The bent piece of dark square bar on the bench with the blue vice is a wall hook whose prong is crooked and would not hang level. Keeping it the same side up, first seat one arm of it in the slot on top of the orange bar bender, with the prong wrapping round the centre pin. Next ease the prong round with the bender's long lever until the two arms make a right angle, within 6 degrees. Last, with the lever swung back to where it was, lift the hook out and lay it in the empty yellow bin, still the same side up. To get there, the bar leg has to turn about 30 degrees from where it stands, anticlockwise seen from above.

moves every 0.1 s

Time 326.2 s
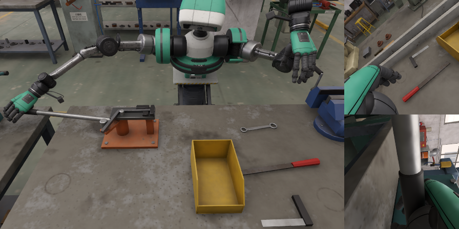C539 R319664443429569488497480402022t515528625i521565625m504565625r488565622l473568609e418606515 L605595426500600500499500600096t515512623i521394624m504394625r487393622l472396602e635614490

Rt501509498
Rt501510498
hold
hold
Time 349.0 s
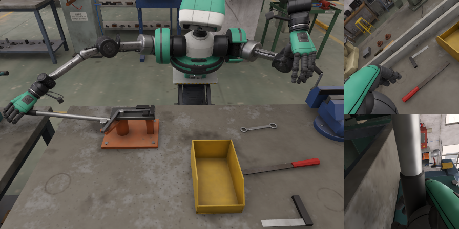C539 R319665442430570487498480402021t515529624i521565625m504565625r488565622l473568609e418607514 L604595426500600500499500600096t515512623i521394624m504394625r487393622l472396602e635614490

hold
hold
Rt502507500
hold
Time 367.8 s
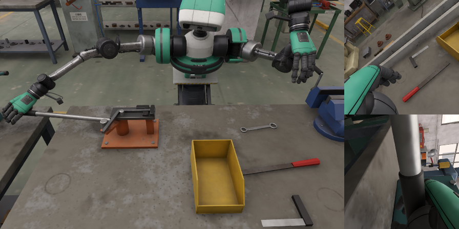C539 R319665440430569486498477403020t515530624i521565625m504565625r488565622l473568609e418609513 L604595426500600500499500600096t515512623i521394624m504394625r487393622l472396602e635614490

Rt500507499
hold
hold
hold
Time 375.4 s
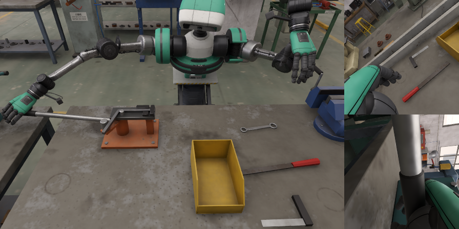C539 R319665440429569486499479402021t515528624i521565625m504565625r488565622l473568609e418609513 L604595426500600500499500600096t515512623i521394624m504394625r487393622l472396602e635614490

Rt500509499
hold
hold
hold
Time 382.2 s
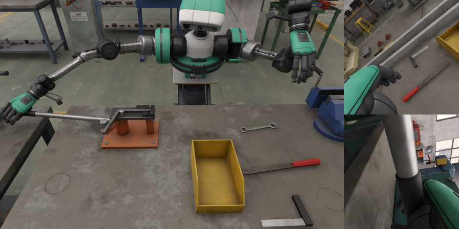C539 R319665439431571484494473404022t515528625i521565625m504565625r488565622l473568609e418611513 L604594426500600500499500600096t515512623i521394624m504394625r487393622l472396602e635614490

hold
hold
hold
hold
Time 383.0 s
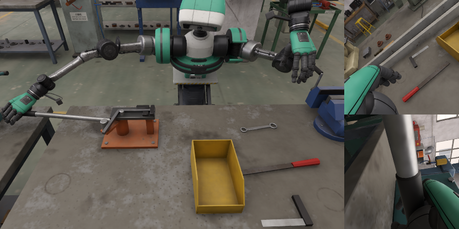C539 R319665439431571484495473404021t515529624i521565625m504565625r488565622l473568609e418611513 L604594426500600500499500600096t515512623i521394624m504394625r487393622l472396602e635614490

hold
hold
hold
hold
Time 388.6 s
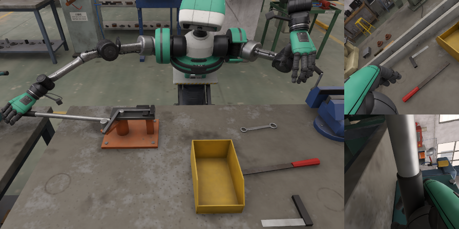C539 R318664439431570485496475403021t515529624i521565625m504565625r488565622l473568609e418611512 L604594426500600500499500600096t515512623i521394624m504394625r487393622l472396602e635614490

R509500486t500509499
hold
hold
hold
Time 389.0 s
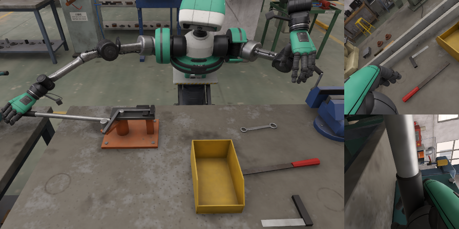C539 R318665439431571484495474404022t515528625i521565625m504565625r488565622l473568609e418611512 L604594426500600500499500600096t515512623i521394624m504394625r487393622l472396602e635614490

hold
hold
hold
hold
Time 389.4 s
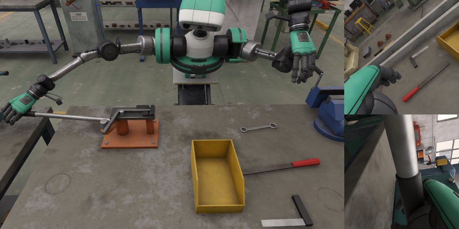C539 R319665439431571484495473404022t515528625i521565625m504565625r488565622l473568609e418611512 L604594426500600500499500600096t515512623i521394624m504394625r487393622l472396602e635614490

Rt501510499
R509500485
hold
hold
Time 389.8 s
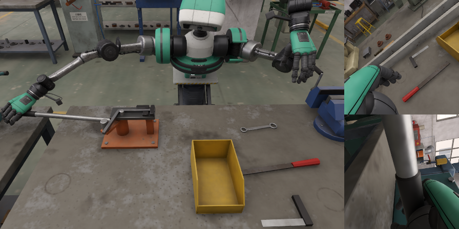C539 R318665439431571484494473404022t515528625i521565625m504565625r488565622l473568609e418612512 L605594426500600500499500600096t515512623i521394624m504394625r487393622l472396602e635614490

hold
hold
Rt501511498
hold
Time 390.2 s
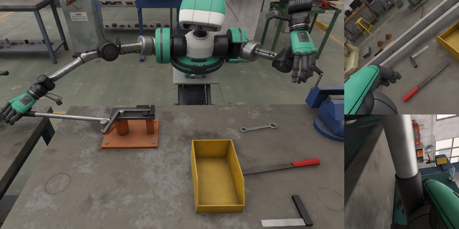C539 R318665439431571484494473404021t515528625i521565625m504565625r488565622l473568609e418612512 L605594426500600500499500600096t515512623i521394624m504394625r487393622l472396602e635614490

hold
hold
hold
hold
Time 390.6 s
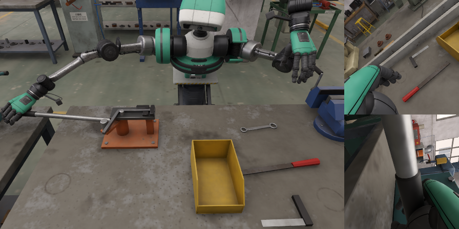C539 R318665439431571484493473404020t515530624i521565625m504565625r488565622l473568609e418612512 L605594426500600500499500600096t515512623i521394624m504394625r487393622l472396602e635614490

Rt500508499
hold
hold
hold
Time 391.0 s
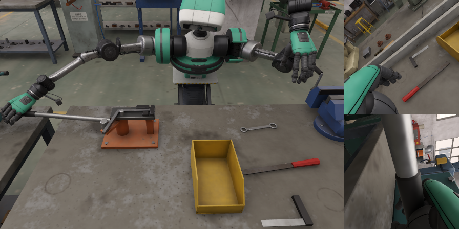C539 R318665439431571484494473404020t515530624i521565625m504565625r488565622l473568609e418612512 L605594426500600500499500600096t515512623i521394624m504394625r487393622l472396602e635614490

hold
Rt500508499
hold
hold
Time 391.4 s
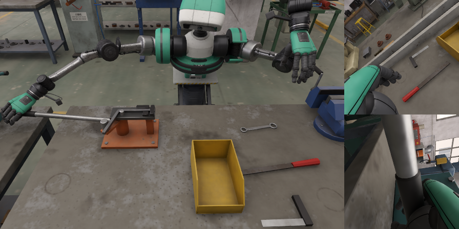C539 R318665439431571484494473404020t515529624i521565625m504565625r488565622l473568609e418612512 L605594426500600500499500600096t515512623i521394624m504394625r487393622l472396602e635614490

hold
hold
hold
hold
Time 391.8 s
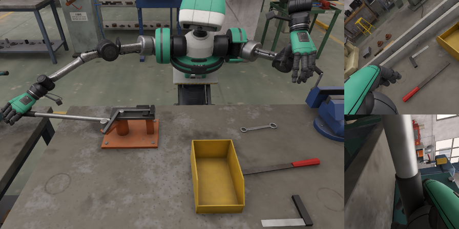C539 R318665439431571484494473404020t515529624i521565625m504565625r488565622l473568609e418612512 L605594426500600500499500600096t515512623i521394624m504394625r487393622l472396602e635614490

hold
hold
hold
Rt500508499
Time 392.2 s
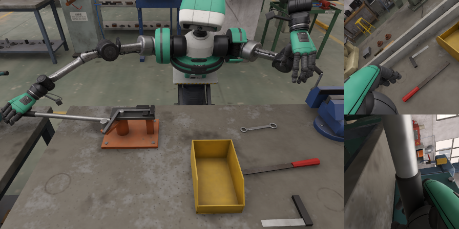C539 R318665439431571484494473404020t515529624i521565625m504565625r488565622l473568609e418612512 L604594426500600500499500600096t515512623i521394624m504394625r487393622l472396602e635614490

hold
hold
hold
hold
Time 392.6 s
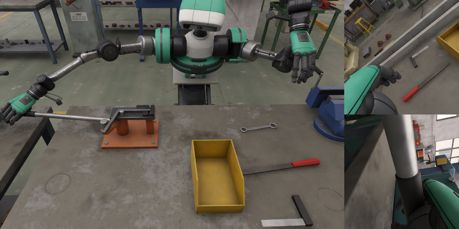C539 R318665439431571484494473404021t515529624i521565625m504565625r488565622l473568609e418612512 L604594426500600500499500600096t515512623i521394624m504394625r487393622l472396602e635614490

hold
hold
hold
hold
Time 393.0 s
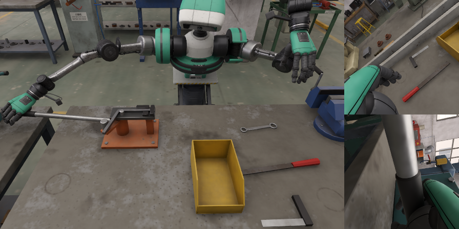C539 R318665439431571484494473404021t515529624i521565625m504565625r488565622l473568609e418612512 L604594426500600500499500600096t515512623i521394624m504394625r487393622l472396602e635614490

hold
hold
hold
hold
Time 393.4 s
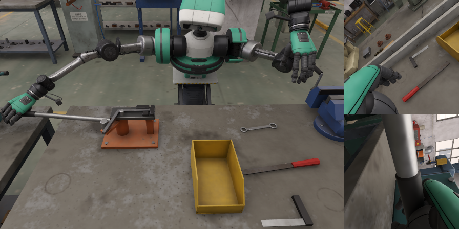C539 R318665439431571484494473404021t515529624i521565625m504565625r488565622l473568609e418612512 L604594426500600500499500600096t515512623i521394624m504394625r487393622l472396602e635614490

hold
hold
hold
hold
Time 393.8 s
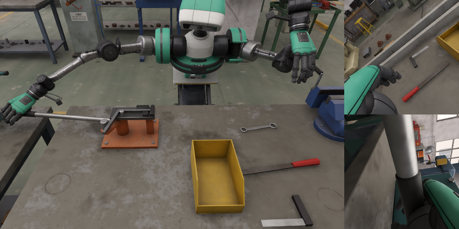C539 R318665439431571484494473404021t515529624i521565625m504565625r488565622l473568609e418612512 L604594426500600500499500600096t515512623i521394624m504394625r487393622l472396602e635614490

Rt500508499
hold
hold
hold
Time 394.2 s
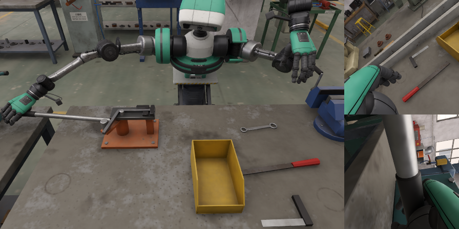C539 R318665439431571484495473404021t515529624i521565625m504565625r488565622l473568609e418612512 L604594426500600500499500600096t515512623i521394624m504394625r487393622l472396602e635614490

hold
hold
hold
hold
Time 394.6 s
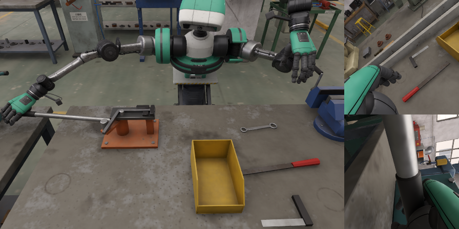C539 R318665439431571484495473404021t515529624i521565625m504565625r488565622l473568609e418612512 L604594426500600500499500600096t515512623i521394624m504394625r487393622l472396602e635614490

hold
Rt501508499
hold
hold
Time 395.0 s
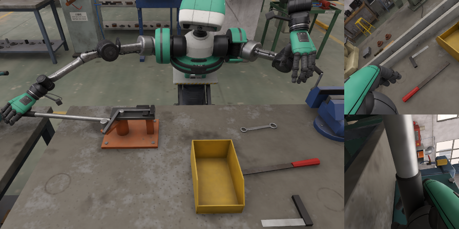C539 R318665439431571484495473404021t515529624i521565625m504565625r488565622l473568609e418612512 L604594426500600500499500600096t515512623i521394624m504394625r487393622l472396602e635614490

hold
hold
hold
hold
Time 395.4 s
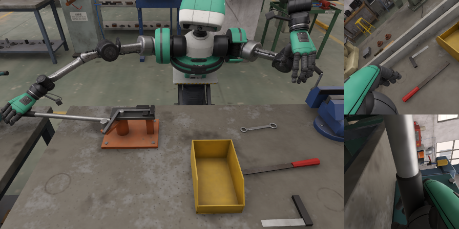C539 R318664439431571484495474404021t515529624i521565625m504565625r488565622l473568609e418612512 L604595426500600500499500600096t515512623i521394624m504394625r487393622l472396602e635614490

hold
hold
hold
hold
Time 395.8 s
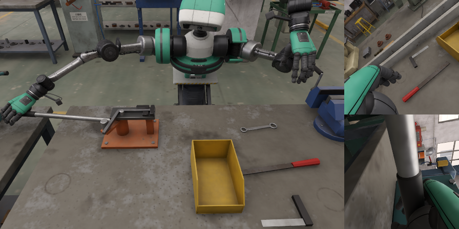C539 R318664439431570484496475403021t515529624i521565625m504565625r488565622l473568609e418612512 L604595426500600500499500600096t515512623i521394624m504394625r487393622l472396602e635614490

hold
hold
hold
hold
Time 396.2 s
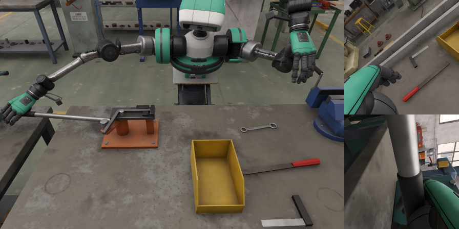C539 R318664439430570485497476403021t515529624i521565625m504565625r488565622l473568609e418612512 L604595426500600500499500600096t515512623i521394624m504394625r487393622l472396602e635614490

hold
hold
hold
R509499486
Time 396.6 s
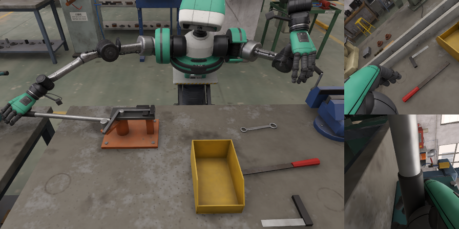C539 R318664439430570485498477403021t515529624i521565625m504565625r488565622l473568609e419611511 L604595426500600500499500600096t515512623i521394624m504394625r487393622l472396602e635614490

hold
R509499487
hold
L500502495
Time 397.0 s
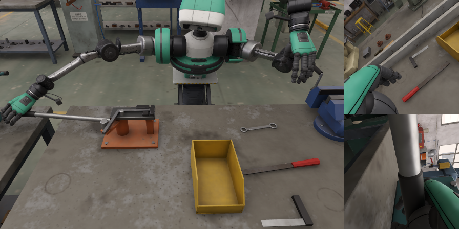C539 R318664439430570485498477403021t515529624i521565625m504565625r488565622l473568609e419611511 L604595426500600500499500600096t515512623i521394624m504394625r487393622l472396602e635614490

hold
hold
hold
hold
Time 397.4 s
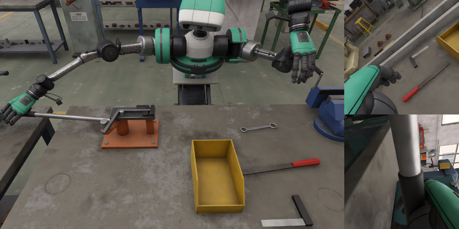C539 R318664439429569485498478403021t515529624i521565625m504565625r488565622l473568609e419611511 L604595426500600500499500600096t515512623i521394624m504394625r487393622l472396602e635614490

hold
hold
hold
hold
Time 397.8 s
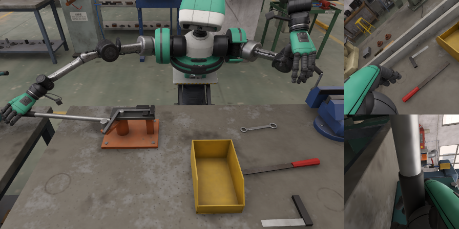C539 R318664439429569486498478402021t515529624i521565625m504565625r488565622l473568609e419611511 L604595426500600500499500600096t515512623i521394624m504394625r487393622l472396602e635614490

hold
R509499486
hold
hold
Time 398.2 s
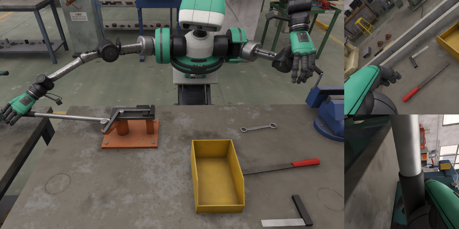C539 R318664439429569486499478402021t515529624i521565625m504565625r488565622l473568609e419611511 L604595426500600500499500600096t515512623i521394624m504394625r487393622l472396602e635614490

hold
hold
hold
hold
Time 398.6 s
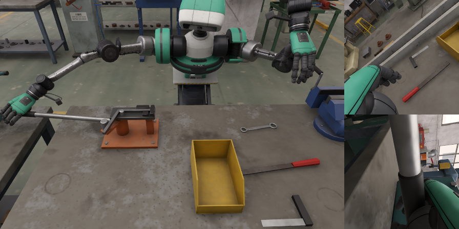C539 R318664438430569485498478403021t515529624i521565625m504565625r488565622l473568609e419612511 L604595426500600500499500600096t515512623i521394624m504394625r487393622l472396602e635614490

hold
hold
hold
hold
